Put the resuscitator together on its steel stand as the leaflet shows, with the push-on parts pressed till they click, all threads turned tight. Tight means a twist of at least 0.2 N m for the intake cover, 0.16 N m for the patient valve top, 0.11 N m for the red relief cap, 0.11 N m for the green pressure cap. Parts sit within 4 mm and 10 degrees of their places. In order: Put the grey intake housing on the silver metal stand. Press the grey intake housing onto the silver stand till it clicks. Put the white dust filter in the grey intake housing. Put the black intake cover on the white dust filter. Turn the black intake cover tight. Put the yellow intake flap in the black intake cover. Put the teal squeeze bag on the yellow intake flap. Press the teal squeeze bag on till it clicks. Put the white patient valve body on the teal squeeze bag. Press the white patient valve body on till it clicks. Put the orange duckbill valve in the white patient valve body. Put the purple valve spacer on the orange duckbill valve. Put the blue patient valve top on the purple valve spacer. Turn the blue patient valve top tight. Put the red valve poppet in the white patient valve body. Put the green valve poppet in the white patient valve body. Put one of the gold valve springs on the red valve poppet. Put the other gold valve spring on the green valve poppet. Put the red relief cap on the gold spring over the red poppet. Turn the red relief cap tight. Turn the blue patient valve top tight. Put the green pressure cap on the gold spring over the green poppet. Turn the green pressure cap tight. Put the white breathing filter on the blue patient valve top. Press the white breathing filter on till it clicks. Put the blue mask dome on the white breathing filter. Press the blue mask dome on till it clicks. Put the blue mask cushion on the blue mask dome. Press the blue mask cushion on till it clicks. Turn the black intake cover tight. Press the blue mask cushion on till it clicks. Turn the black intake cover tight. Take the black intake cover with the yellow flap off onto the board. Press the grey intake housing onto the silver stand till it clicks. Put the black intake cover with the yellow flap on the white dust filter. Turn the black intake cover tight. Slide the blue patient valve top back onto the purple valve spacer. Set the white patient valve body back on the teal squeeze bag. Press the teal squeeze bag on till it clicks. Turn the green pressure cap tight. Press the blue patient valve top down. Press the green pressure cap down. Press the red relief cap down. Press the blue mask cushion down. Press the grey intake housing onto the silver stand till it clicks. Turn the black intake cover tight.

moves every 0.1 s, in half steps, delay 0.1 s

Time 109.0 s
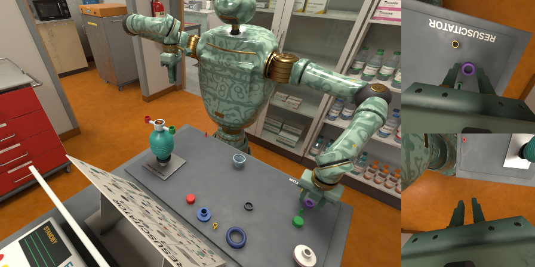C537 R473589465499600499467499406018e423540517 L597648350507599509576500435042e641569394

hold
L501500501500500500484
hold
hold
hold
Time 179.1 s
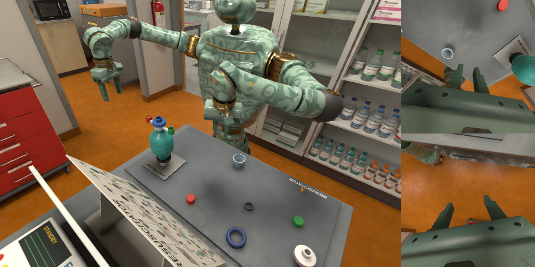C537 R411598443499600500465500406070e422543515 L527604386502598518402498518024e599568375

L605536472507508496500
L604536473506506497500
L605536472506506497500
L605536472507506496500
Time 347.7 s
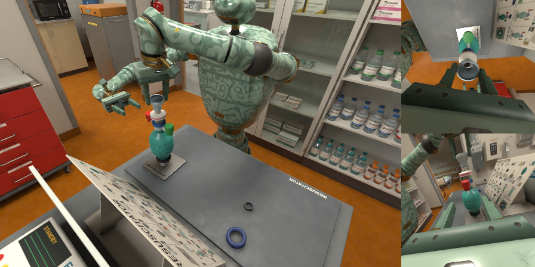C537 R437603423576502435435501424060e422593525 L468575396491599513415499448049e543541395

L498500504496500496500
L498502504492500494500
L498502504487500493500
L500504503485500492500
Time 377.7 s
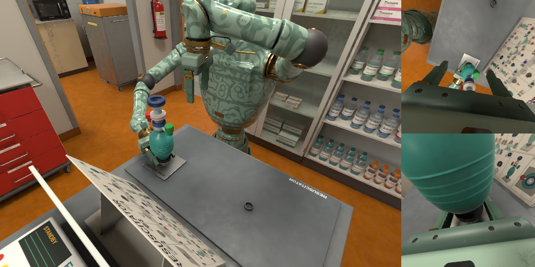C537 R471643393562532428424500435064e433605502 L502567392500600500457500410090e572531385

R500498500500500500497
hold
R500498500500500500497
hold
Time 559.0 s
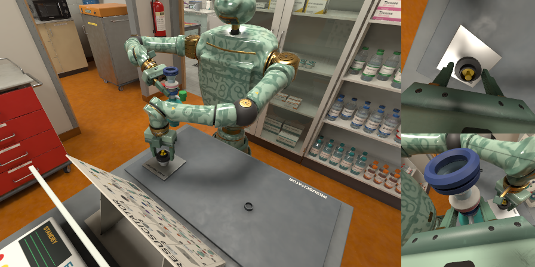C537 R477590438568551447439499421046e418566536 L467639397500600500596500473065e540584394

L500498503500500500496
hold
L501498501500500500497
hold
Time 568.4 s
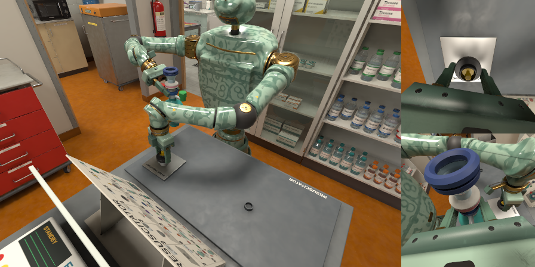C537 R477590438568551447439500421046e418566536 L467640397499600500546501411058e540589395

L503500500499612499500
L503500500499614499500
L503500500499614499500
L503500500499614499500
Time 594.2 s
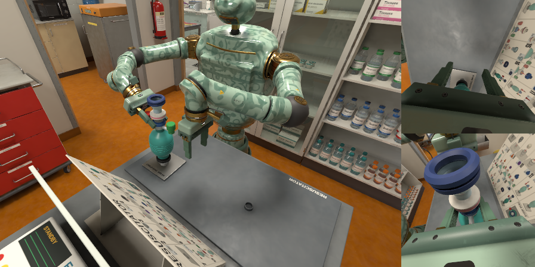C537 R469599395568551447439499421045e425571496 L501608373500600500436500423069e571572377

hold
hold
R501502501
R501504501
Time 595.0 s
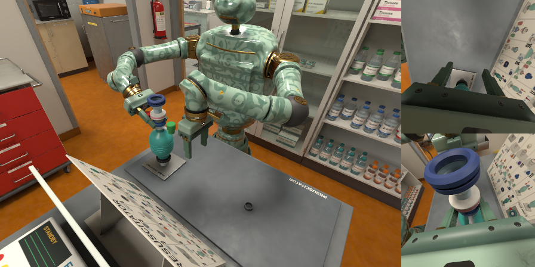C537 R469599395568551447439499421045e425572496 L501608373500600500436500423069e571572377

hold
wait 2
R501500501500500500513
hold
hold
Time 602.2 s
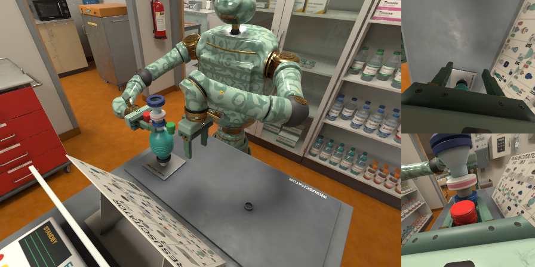C537 R469603395579501439439501421038e430599501 L501608373500600500436500423069e571572377

hold
R503500503
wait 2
R501500501506498497500
R501500501507498496500
hold
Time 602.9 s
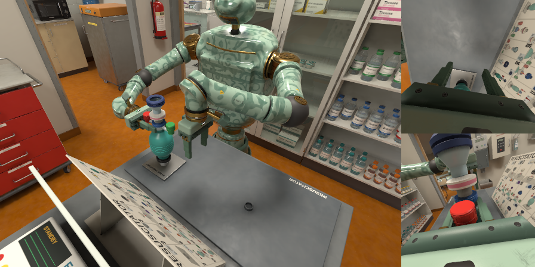C537 R469603395580501440439502420038e431599500 L501608373500600500436500423069e571572377

R503500506504500496500
hold
R503500503
hold
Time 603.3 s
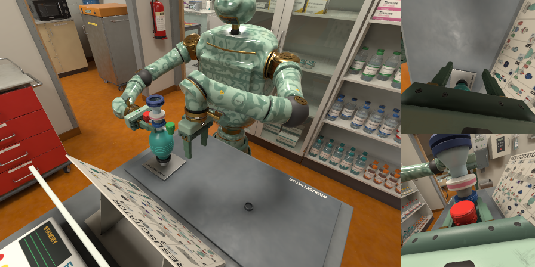C537 R469603395579501439439503421038e430599501 L501608373500600500436500423069e571572377

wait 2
R503500503501500499500
R503500503499500501500
R503498503497500503500
R503496503497500503500
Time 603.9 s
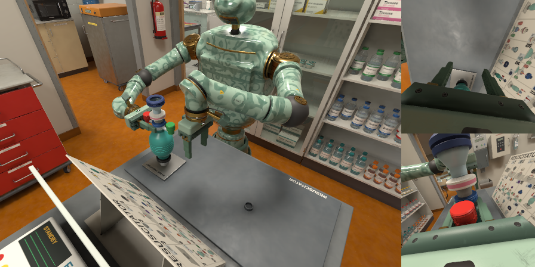C537 R470603395579501439439502421038e430599501 L501608373500600500436500423069e571572377

R501496501497500503500
R500494503
R499492501
R500492500
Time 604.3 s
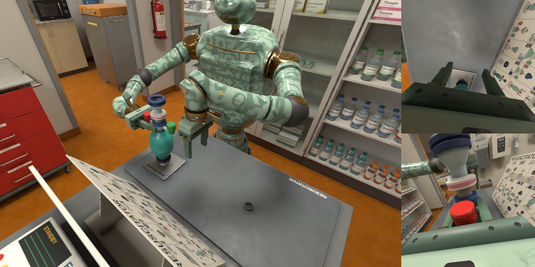C537 R470603395579502439439500421038e430599501 L501608373500600500436500423069e571572377

hold
hold
hold
hold
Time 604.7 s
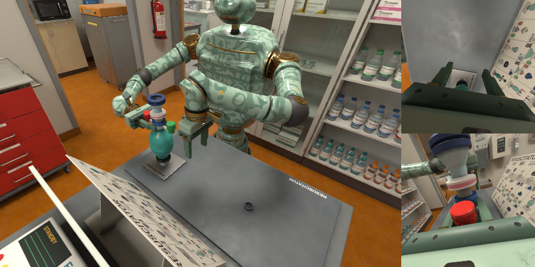C537 R470602395579502439439500421038e430598501 L501608373500600500436500423069e571572377

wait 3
R501500501
R501504501
R501508501
R500508500
R500508500501500499500
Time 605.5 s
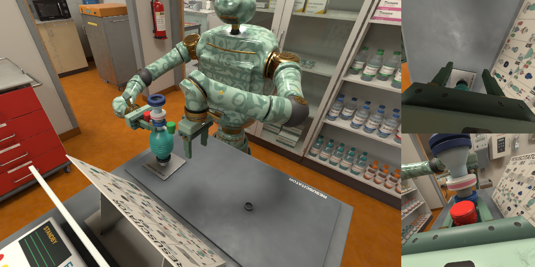C537 R470603395579501439439500421038e430599501 L501608373499600500436499423069e571572377

R500508500503500497500
R500508500506500497500
R501508501507500496500
R501508501509498495500
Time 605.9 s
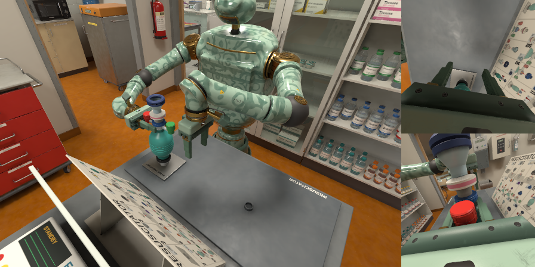C537 R469603395579501439439502421038e431599501 L501608373499600500436500423069e571572377

R501508501510498493500
hold
R503506503509500497500
hold
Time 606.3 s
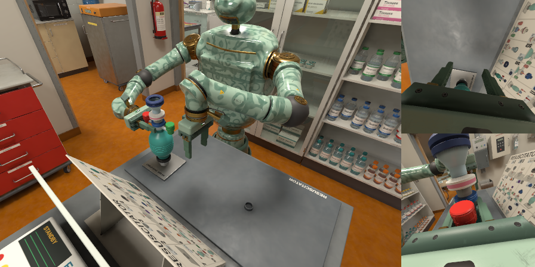C537 R469603395579500439439505421038e431599500 L501608373500600500436500423069e571572377

hold
R503506503507498496500
R503506503510498493500
hold
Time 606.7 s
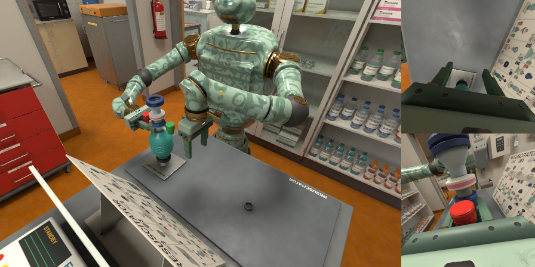C537 R469603395579500439439506421038e431599500 L501608373499600500436500423069e571572377

hold
hold
R504506504510498496500
R503506503511498495500
hold
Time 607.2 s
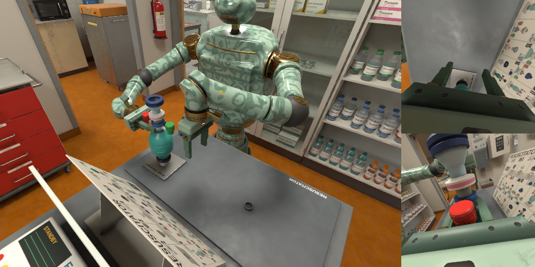C537 R469603395579501439439508421039e431599500 L501608373500600500436500423069e571572377

hold
hold
R505504506501500501500
R505504506496500504500
R504502504491500508500
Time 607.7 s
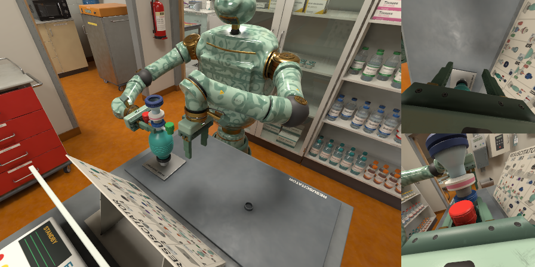C537 R469603395579501439439507421039e430599501 L501608373500600500436500423069e571572377

R503500503490500510500
R500496500
R500494500496500504500
R500490500
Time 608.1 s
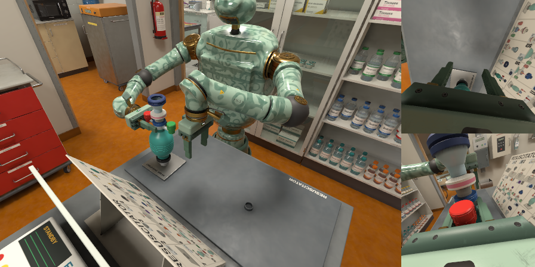C537 R470603395579502439439502421038e430599501 L501608373500600500436500423069e571572377

R500490500
R500492500
hold
hold
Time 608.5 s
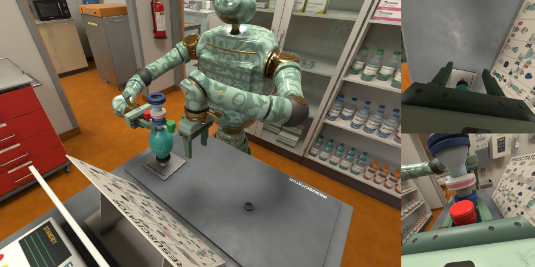C537 R470602395579502439439500421038e430598501 L501608373499600500436500423069e571572377

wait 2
R501494501499500499500
R501490501500500497500
R501488501501500499500
R501486501
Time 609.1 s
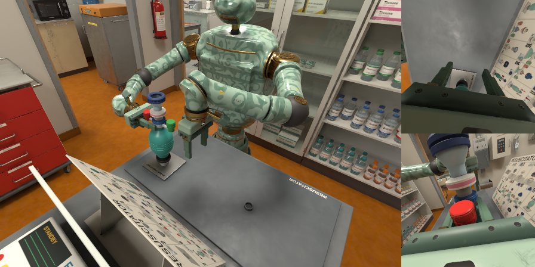C537 R470601395579501439439501421038e430598501 L501608373500600500436500423069e571572377

R501484501
R501482501
hold
hold
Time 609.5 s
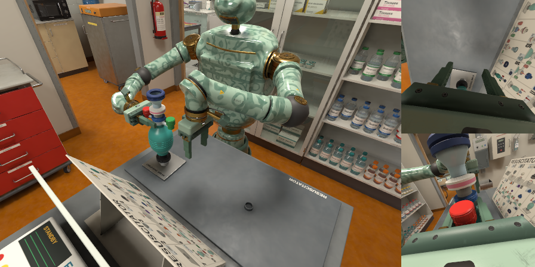C537 R470598395579502439439502421038e429597501 L501608373500600500436500423069e571572377

hold
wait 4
R497502497503500497500
R493506493507500493500
R492506488509500492500
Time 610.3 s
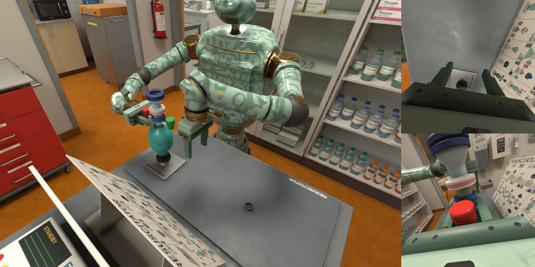C537 R469599394580501439439505421038e430597500 L501608373500600500436500423069e571572377

R490502487509500492500
R496500493
R499502499
hold
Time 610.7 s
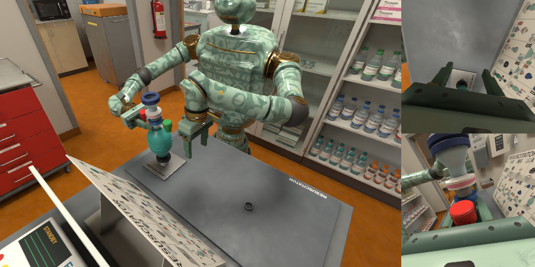C537 R468600393580501439440510421038e431597498 L501608373500600500436500423069e571572377

R501500504
R504498504
R504498504
R503498506499500501500
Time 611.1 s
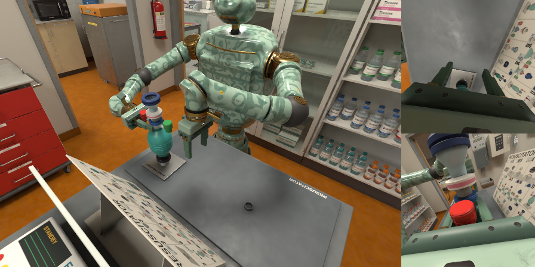C537 R468600393580501439440510421038e430597498 L501608373500600500436500423069e571572377

R504500507497500503500
R507500507494500503500e494498505
R507500507494500503500e494498505
R504500507496500504500e497502506
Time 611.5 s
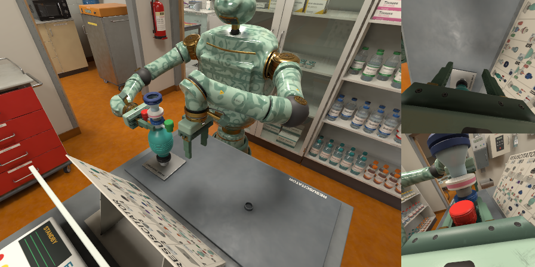C537 R469601394580501439439506421038e430597500 L501608373500600500436500423069e571572376

R504502507496500504500e500504506
R505502506494500503500
hold
hold
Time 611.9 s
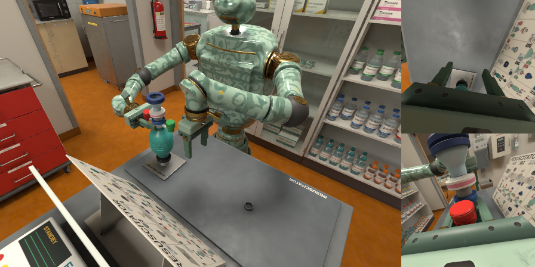C537 R469601395579501439439503421038e430598501 L501608373500600500436500423069e571572376

hold
R501502501
R501506501
R501508501
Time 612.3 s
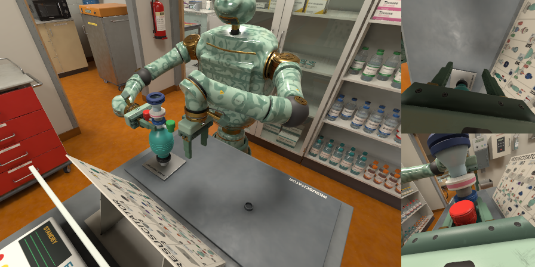C537 R470602395580501439439503421038e430598501 L501608373500600500436500423069e571572376

R501506501
hold
R501500501
hold
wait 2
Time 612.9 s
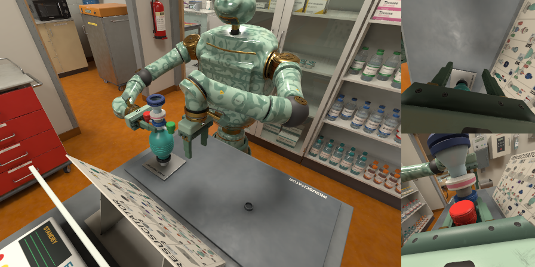C537 R470603395580501439439503421038e430599501 L501608373500600500436500423069e571572376

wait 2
R501498501499500501510
R501498501499500501504
R501500501500500500500
hold
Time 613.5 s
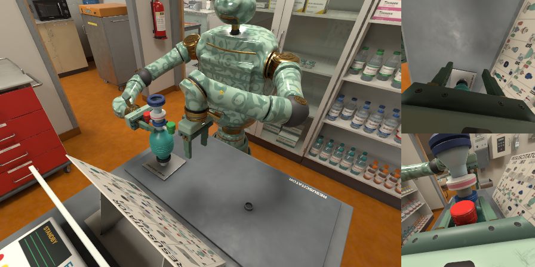C537 R470603395580501439439502420042e430599501 L501608373500600500436500423069e571572376

hold
hold
hold
hold
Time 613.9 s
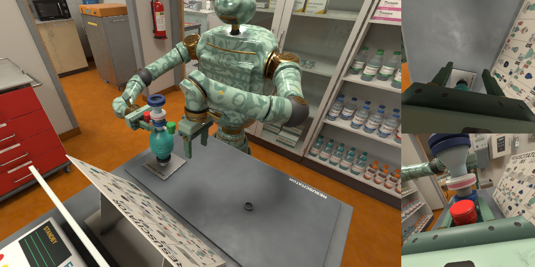C537 R470603395580501439439502420042e430599501 L501608373500600500436500423069e571572376

R500500500
R500504500499500501500
R500508500497500503500
R500510503497500503500
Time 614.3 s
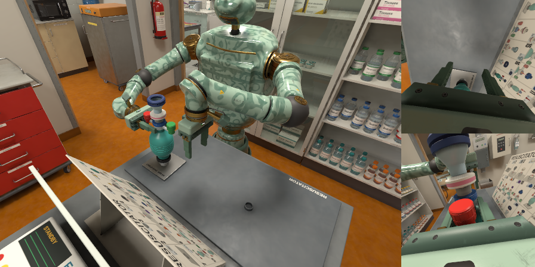C537 R470604395580501439439501420042e430599501 L501608373500600500436500423069e571572376

R500512503
R501510501499500501500
R501506499
hold
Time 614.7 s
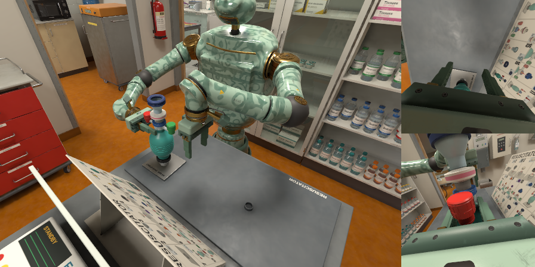C537 R470606395580501439439500420042e431600500 L501608373499600500436499423069e571572376

hold
R501502501
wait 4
R500506500
R500510500
R500514500
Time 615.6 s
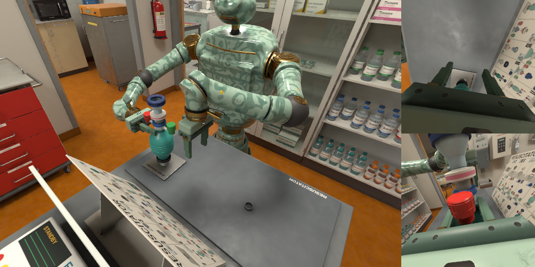C537 R470606395580501440440500420042e431600500 L501608373499600500436499423069e571572376

R499518499503500500500
R499522499
R499524499
R499524499
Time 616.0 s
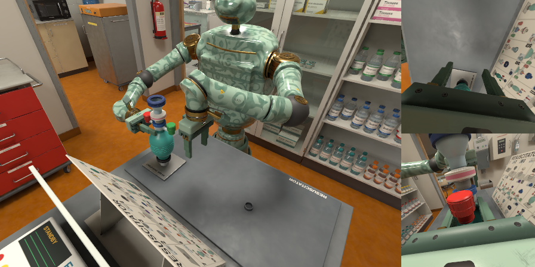C537 R469607395580499440440500420042e432601500 L501608373499600500436499423069e571572376

R499524499
hold
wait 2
R500518500
R500512500
